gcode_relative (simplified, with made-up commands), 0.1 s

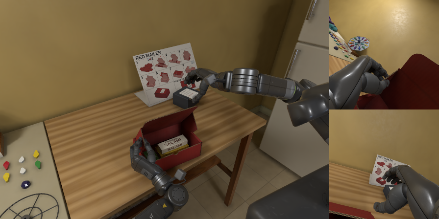R 553 -10 1126, 48 29 -83, 87 -11 47, 66, tips 15 6 124, 21 87 125, 4 87 125, -13 87 122, -28 90 109. L 511 207 986, 94 -30 18, -24 -92 -32, 0, tips 15 -41 123, 21 -55 125, 3 -52 124, -12 -48 122, -28 -50 109. Base. Camera -10 342 1496, 75 -32 -57, -41 -91 -2

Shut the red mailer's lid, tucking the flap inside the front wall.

T1 G91 G1 X1.5 Y15.6 Z-0.2 A-1.9 B0.9 C1.3 S65.9
T2 G91 G1 X-0.1 Y0.3 Z0.0
